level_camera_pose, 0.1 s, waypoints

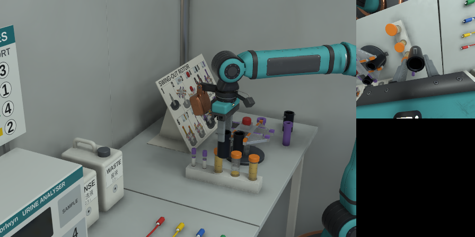R 153 686 1449, 0 100 -1, -48 0 -88, 41. Camera 1730, 0 40 92, 100 -1 0
R538671612500600499452500412041

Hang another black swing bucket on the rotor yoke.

R543656629500600500456499410033
